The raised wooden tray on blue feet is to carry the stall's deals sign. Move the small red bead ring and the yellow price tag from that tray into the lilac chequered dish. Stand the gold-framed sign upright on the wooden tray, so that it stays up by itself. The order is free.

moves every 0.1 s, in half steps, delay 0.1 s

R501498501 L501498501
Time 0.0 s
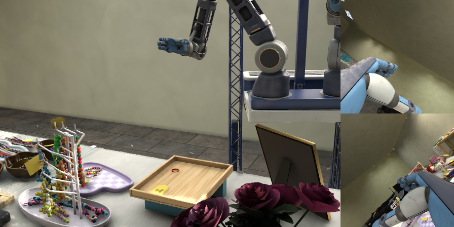C516 R503541636506483402401488496081t513490603i518589604m503590605r489590602e553482663 L598498527411485458455534583081t513510603i518411604m503411605r489410602e658470626

Rm500499500
Ri498500500m500484499r500491501
Ri496500500m500463488r500464495
Ri496500500m501452468r502446473
Ri497500500m502462463r502455456
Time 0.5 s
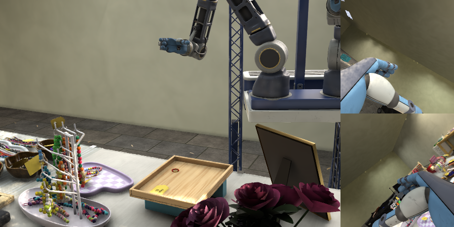C516 R503541636506483402401488496069t513490603i515589604m503554594r489556598e553482663 L598498527411485458455534583081t513510603i518411604m503411605r489410602e658470626

Rm502482471r502478459
Rm501495487r501496477
Rm500498494
Rt500501500i500499500m500500496r500500497
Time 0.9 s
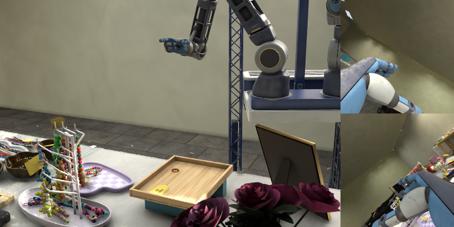C516 R503541636506483402401488496060t513489603i513589604m505536566r492534557e553482663 L598498527411485458455534583081t513510603i518411604m503411605r489410602e658470626

R501506493504500501500t500508501i499491500
R500516477511500506500t500512496i500488495
R499528459521500510500t500515490i500485488
R497540443530500513500t500513487i500488487
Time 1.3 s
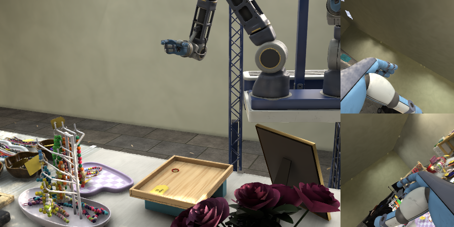C516 R503545631507491401401485495041t513502601i513575600m505537563r491534556e552482661 L598498527411485458455534583081t513510603i518411604m503411605r489410602e658470626

R496546434534502514500t500510489i500490491
R494548429535502513500t501511494i501490497
R492548429537500514500t501510498i501494500
R489548429535500516500t500506499i501493499m500500499r500500499
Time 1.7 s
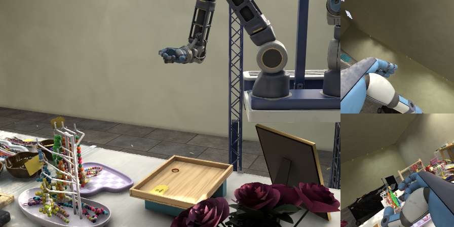C516 R501556616506517402403477490022t514515591i514563592m505537563r491534556e550482654 L598498527411485458455534583081t513510603i518411604m503411605r489410602e658470626

R487548428535502516500t500502500i500497500r501500500
R486548426535502513500r501500500
R490548425535500513500r500500501
R493548422535500516500t500501500i500498500
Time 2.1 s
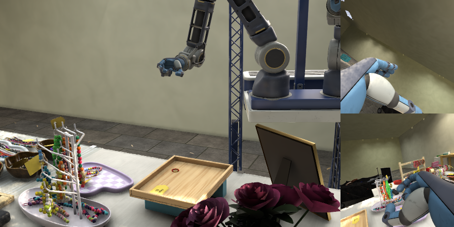C516 R498568600502542409406470484018t514517591i514560591m505537562r492534555e548482644 L598498527411485458455534583081t513510603i518411604m503411605r489410602e658470626

R497548421535502516500t501508498i502491497m500500499r499500498
R503548421535502516500t500501500i500499500m500500501r500500499e499506448
R509550421537500514500t500501500i499502500m500500501e500508446
R510550422537500514500t500498501r500500501
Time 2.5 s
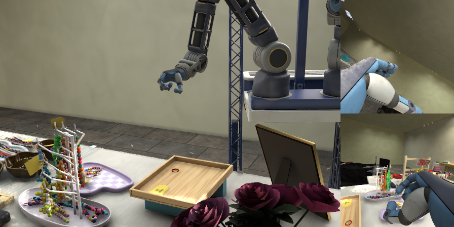C516 R498579583496565424410465475014t514520590i514557591m505537562r492534555e548484633 L598498527411485458455534583081t513510603i518411604m503411605r489410602e658470626

R511548424535502516500
R511548426534502514500t500499500i500501500
R510540439528502511500
R509528460520500509500e514512441
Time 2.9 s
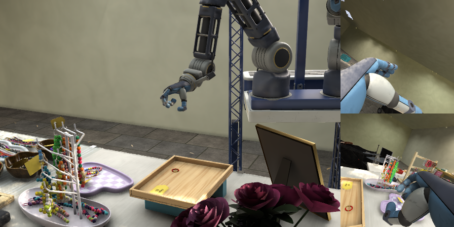C516 R500590568488580442413463467016t514519590i514559591m505537563r491534555e549487618 L598498527411485458455534583081t513510603i518411604m503411605r489410602e658470626

R504518476514500506500e531512426 L501498504
R503518480513502504500e552518402
R504516479511502506500e569528388
R506514477511500506500e577538387
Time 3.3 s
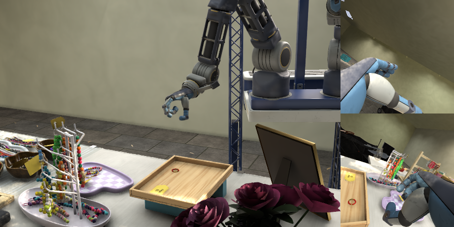C516 R501595563485585450414463464016t514519590i514559591m505537563r491534555e559491599 L598498527411485457455534583081t513510603i518411604m503411605r489410602e658470626

R504518473513500504500e589552380
R504522467516500507500e606576374
R506522463518500510500e615590383
R506522460520502511500e609594405
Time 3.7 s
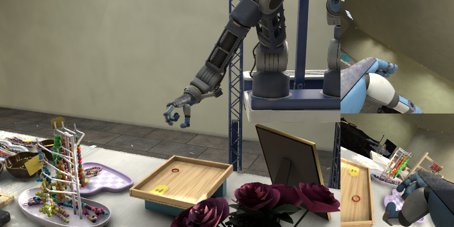C516 R502600556481590460416464459016t514519590i514559591m505537563r491534555e579505574 L598498527411485458455534583081t513510603i518411604m503411605r489410602e658470626

R506532449524502513500e606604420
R506542438530500513500e600612434
R504538442527500513500e578596456
R501530456520502509500e555572473
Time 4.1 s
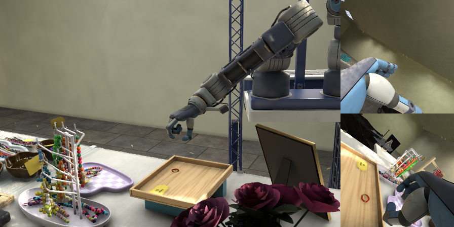C516 R502608545473594477419465453016t514519590i514559591m505537563r491534555e599526560 L598498527411485458455534583081t513510603i518411604m503411605r489410602e658469626

R500516477511502506500e530544487
Re510516496
R501500501 L500498503
hold
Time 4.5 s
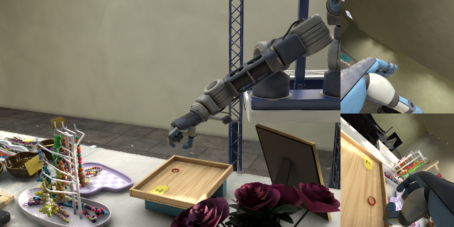C516 R502610542470594482420465452016t514519590i514559591m505537563r491534555e603531559 L598498527411485458455534583081t513510603i518411604m503411605r489410602e658469626

hold
hold
R499498504
R499496504
R499496504
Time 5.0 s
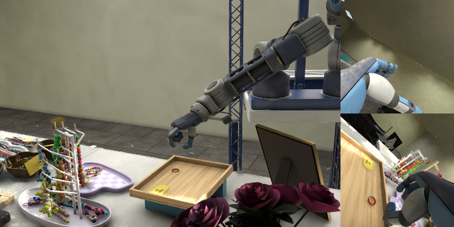C516 R502610542470594482420466452016t514519590i514559591m505537563r491534555e603532559 L598498527411485458455534583081t513510603i518411604m503411605r489410602e658470626

hold
hold
hold
R499506499503500494500e492498500
R496516496507500487500e476494501
